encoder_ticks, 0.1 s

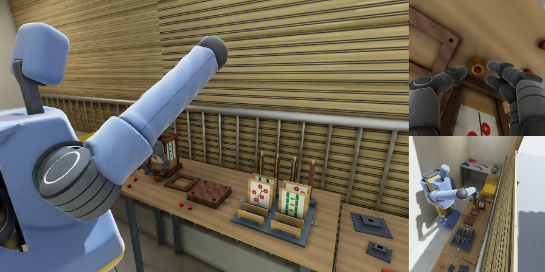R joints 121 -1 -111 119 -56 11 75, 526 202 50, 9 5 -99, -70 71 -3, 36, tips 0 -30 177, 15 28 178, -15 28 178. Torso joints 502. Base. Camera -55 -762 595, 67 68 -31, 70 -71 -4
3427,2031,780,3399,1411,2178,2899,36,0,-30,177,15,28,178,-15,28,178,502,0,0,2048

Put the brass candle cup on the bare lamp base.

3413,2027,772,3395,1413,2162,2897,36,0,-30,177,15,28,178,-15,28,178,502,0,0,2048
